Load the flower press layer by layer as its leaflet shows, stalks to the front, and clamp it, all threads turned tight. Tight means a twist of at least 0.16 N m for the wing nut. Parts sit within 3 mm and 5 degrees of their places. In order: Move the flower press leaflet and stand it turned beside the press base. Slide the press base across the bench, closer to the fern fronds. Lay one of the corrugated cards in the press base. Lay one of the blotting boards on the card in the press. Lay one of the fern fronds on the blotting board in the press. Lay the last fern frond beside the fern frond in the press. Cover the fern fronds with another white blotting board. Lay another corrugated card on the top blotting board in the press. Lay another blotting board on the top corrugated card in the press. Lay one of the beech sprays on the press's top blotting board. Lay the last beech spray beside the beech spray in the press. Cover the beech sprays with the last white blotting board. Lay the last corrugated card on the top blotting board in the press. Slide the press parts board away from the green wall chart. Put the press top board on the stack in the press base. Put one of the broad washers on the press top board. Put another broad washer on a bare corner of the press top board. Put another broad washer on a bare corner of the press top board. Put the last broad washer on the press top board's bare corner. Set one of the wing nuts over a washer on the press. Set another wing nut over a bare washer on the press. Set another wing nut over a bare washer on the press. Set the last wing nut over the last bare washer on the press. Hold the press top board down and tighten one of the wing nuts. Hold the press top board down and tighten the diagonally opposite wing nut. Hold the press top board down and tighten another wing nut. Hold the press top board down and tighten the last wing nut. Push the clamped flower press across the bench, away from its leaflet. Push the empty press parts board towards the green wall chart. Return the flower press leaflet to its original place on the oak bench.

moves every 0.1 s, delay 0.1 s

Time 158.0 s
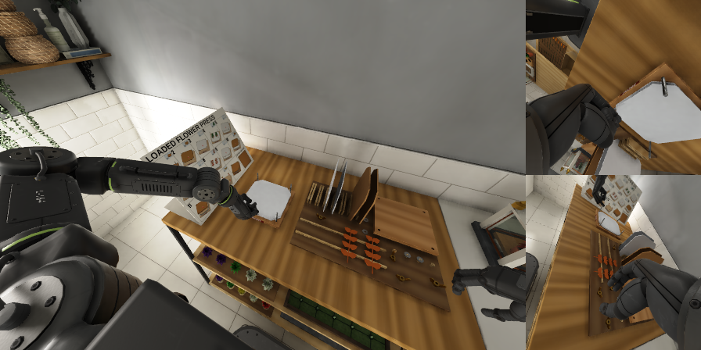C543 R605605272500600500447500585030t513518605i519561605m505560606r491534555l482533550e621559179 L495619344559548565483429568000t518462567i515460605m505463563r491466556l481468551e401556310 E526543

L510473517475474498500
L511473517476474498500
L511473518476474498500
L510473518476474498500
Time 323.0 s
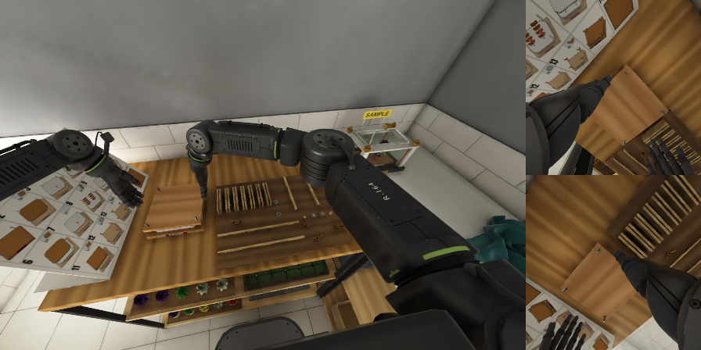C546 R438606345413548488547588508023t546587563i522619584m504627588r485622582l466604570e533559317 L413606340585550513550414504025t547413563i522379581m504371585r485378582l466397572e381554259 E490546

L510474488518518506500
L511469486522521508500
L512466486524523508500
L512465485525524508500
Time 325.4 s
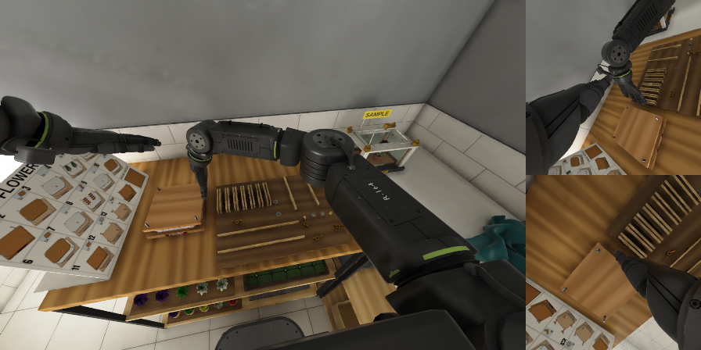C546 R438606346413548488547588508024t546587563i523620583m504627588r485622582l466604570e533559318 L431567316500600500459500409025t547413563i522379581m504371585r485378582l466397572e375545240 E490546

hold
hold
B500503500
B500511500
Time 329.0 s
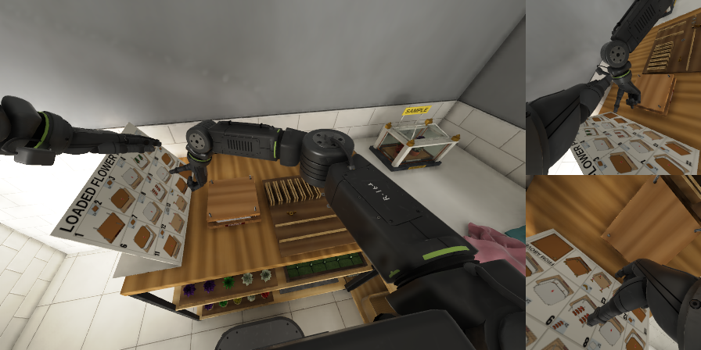C546 R438606345413548488547588508057t516493604i513588604m505537566r491534557l482532552e533559318 L431567316500600500459500409025t547413563i522379581m504371585r485378582l466397572e375545240 E490546

Rl501501498 Li499502503m500501501
Rm500500498l500500498 Lt501506504i495518516m499516513r500505505l501501501
Rl500500499 Lt499516510i492544526m499556519r501533519l501512510
Lt491528511i493567521m501584494r504573509l508549513
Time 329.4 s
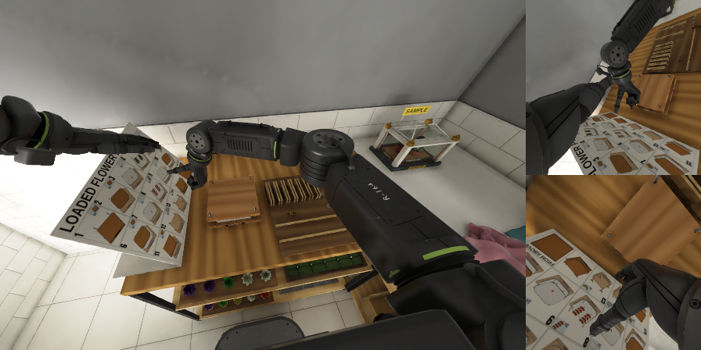C546 R438606345413548488547588508059t513490603i513586605m505537562r491534556l482532551e533559318 L431567316500600500459500409012t546418568i517397597m503391600r485387590l467400574e375545240 E490546

Lt480536504i497561508m502572464r506580473l513567491
Lt476534496m501537459r505553456l512554468
Lt482523495i500513498l509523466
Lt489513496i500503499
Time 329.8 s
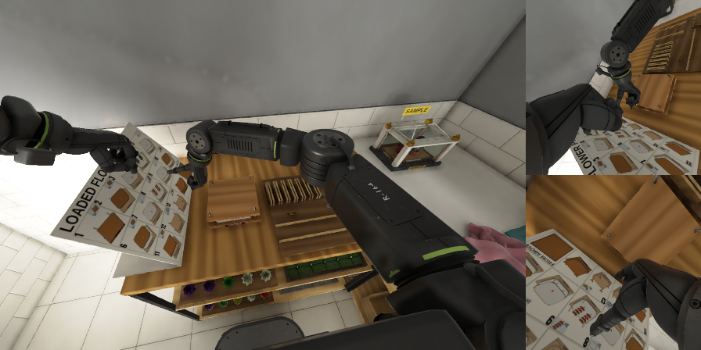C546 R438606345413548488547588508059t513490603i513586605m505536562r491534556l482532550e533559318 L431567316500600500459500409000t523457570i514456606m505463565r491466560l480467556e375545240 E490546

Lt496504498i500502500r500500496l501500495
R506500500501498499500t499504501i499495500 L497499500501501500500t497503499i501504499
R516501501503495498500t499509500i499489493 L489499503502503499500i501504499
R532502503507490495500t500511496i500489491 L474499507504506497500i500502499
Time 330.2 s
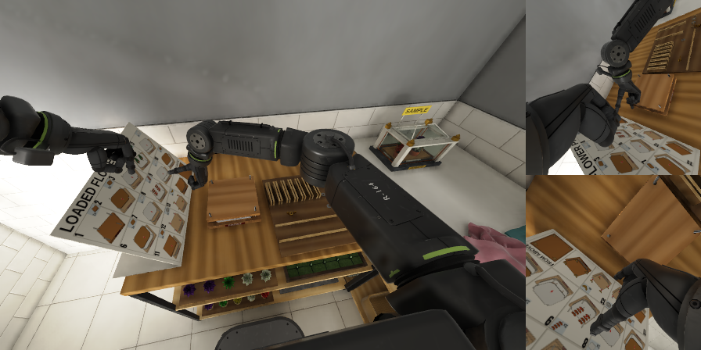C546 R440607346414549487548587510052t513494604i512579606m505536562r491534556l482532550e535559318 L429567317501600501457501410000t518462568i515459605m505463563r491466556l481467551e375545239 E490546

R551504505511484492500t500513489i500493488 L456499512507510494500
R567506508514478489500t500512487i501493490e548489507 L440499516510513492500
R577507509517474487500t500511490i501490494 L429500518512516492500i500501500
R582508509518473486500t501511495i501490497 L425501520513516492500i500502500
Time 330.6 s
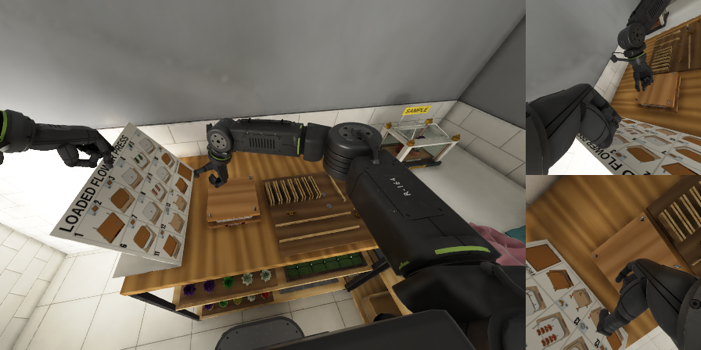C546 R461609348425562477552577536029t513510592i513567592m505536562r491534556l482532550e551555321 L410566323511599510445514418000t517463568i514460604m505463563r491466556l481467551e373549232 E490546

R583508509518472486500i500497499 L425503521513516492500i500501500e501503509
R584509509518472486500t500506499i500496499m500500499r500500499l500500499 L432512519512515492500i500499500
R584511508517472486500t499499500i500498500m501500500r501500500 L444526515511513494500
R583514508517472486500t500501500m500500501r501500500e557496483 L459544511508509496500
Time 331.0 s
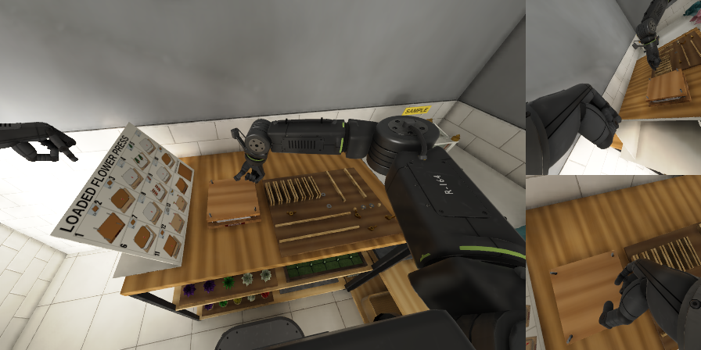C546 R491613352445579471545557569018t513518590i514561591m505536562r492534555l482532550e573552318 L385571330525595521433532433000t517463568i515461604m505463563r491466556l481467551e374552236 E490546

R581518507517472486500t501501500m500500501r500500501e553496480 L473561507505506498500
R580522507518473486500t501502499i501496499m499500500r499500500 L483571505503504499500i500499501
R580525506518473486500t501509497i502489496m500500497r499500498l500501499 L487573503502503499500
R579526506517474486500t500501500i500501500m500500499r499500500l500500501 L491564502502502500500
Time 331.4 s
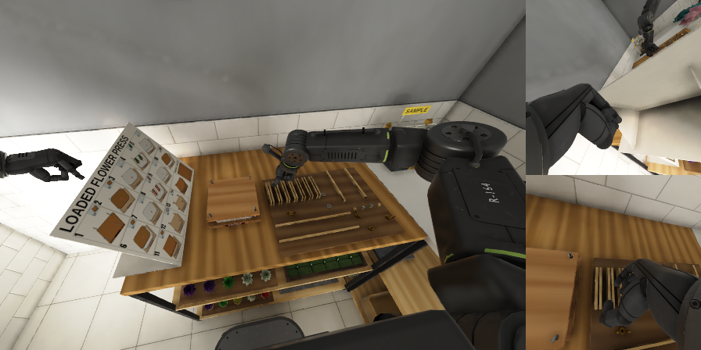C546 R520621355469592476525532591014t514520589i515556590m505536562r491534555l482533549e593552309 L376594333529593524430538439000t517463568i515461604m505463563r491466556l481467551e375559242 E490546

R579527506517474486500i499504501m500500501r500500501l500500501e545507467 L494549501501502500500
R578527506517475487500e541506466 L497531500
R575526505517475488500m500500501 L499515499
R566523503514478489500
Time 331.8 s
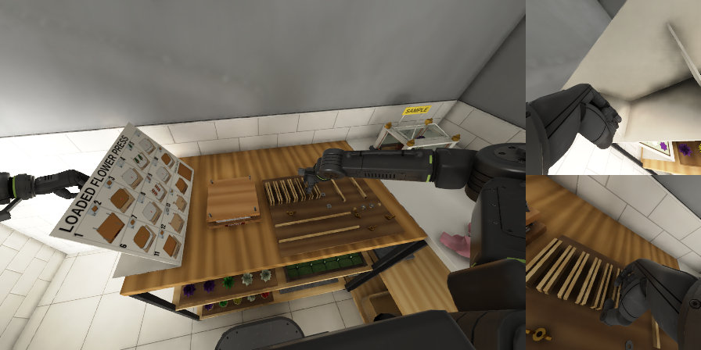C546 R549631358491599490497510599016t514520590i514560591m505536563r491534556l482533550e609555297 L374608333530592524429539441000t517463568i515460604m505463563r491466556l481467551e376564246 E490546

R550517502511483491500
R533511501507490494500
R516505501504495497500
R506502500 L500499500501500500500
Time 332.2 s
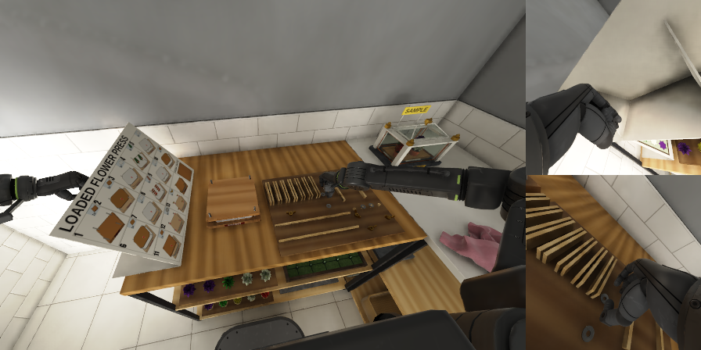C546 R563636360500600500481500598016t514520590i514560591m505536563r491534556l482533550e615557289 L374608333530592524429539441000t517463568i515460604m505463563r491466556l481467551e376564246 E490546

hold
hold
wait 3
R499500499
hold
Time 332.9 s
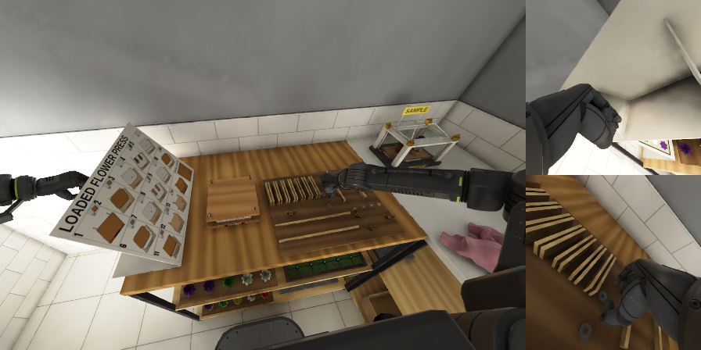C546 R563636360500600500481500598016t514520590i514560591m505536563r491534556l482533550e615557289 L374608333530592525429539441000t517463568i515460604m505463563r491466556l481467551e376564246 E490546

R499500499
hold
hold
hold
R501504502
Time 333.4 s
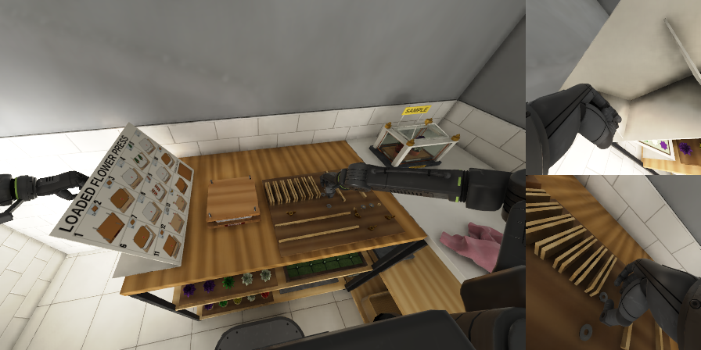C546 R563636360500600500481500598016t514520590i514560591m505536563r491534556l482533550e615557290 L374608333530592525429539441000t517463568i515460604m505463563r491466556l481467551e376564246 E490546

R502509504
R502514504
R502515502
R501513500
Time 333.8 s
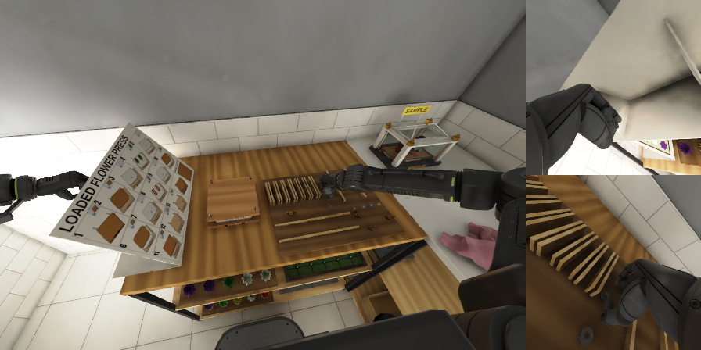C546 R563641361500600500481500598016t514519590i514560591m505536563r491534556l482533550e613559291 L374608333530592525429539441000t517463568i515460604m505463563r491466556l481467551e376564246 E490546

R501510499
hold
hold
R500500499
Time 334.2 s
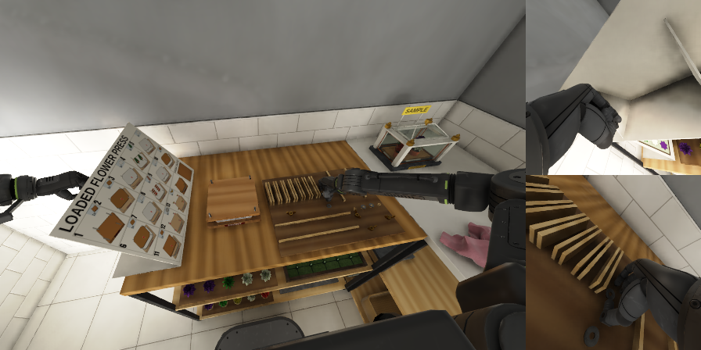C546 R563643361500600500481500598016t514519590i514560591m505536563r491534556l482533550e613560292 L374608333530592525429539441000t517463568i515460604m505463563r491466556l481467551e376564246 E490546

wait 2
Rt500502500i500498500
Rt501505500i501496500
Ri501496500
Ri500496500
Ri500496500
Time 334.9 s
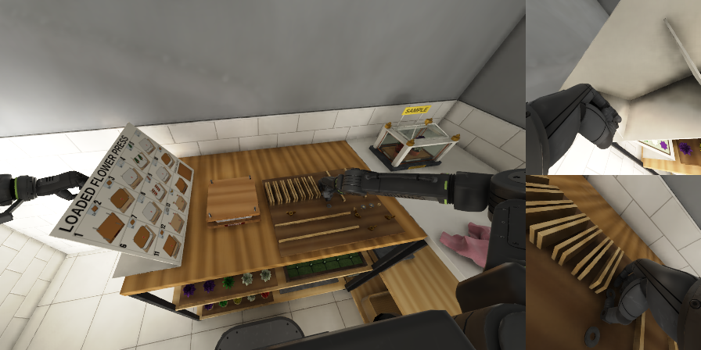C546 R563643361500600500481500598010t515524590i515556591m505536563r491534556l482533550e613560292 L374608333530592525429539441000t517463568i515460604m505463563r491466556l481467551e376564246 E490546

Ri500496500
Rt500502500i501496500
Rt500503500i501496500
Ri501496500
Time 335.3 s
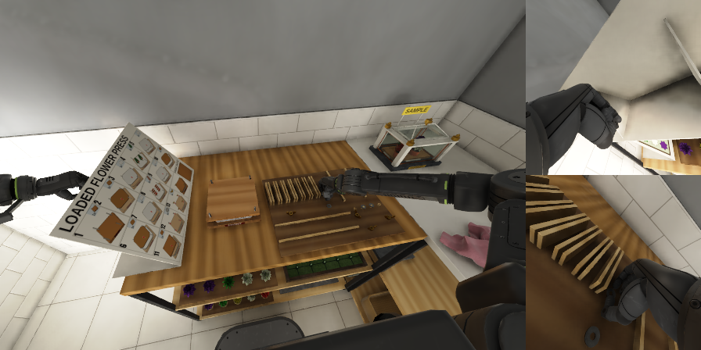C546 R563643361500600500481500598006t515525590i515552591m505536562r491534556l482533550e613560292 L374608333530592525429539441000t517463568i515460604m505463563r491466556l481467551e376564246 E490546

Rt500503500i500496500
Rt500500499i500498499m500500499r500500499l501500499
Rt500502498i500497498m500500498r500500497l501500498
Rm500500497
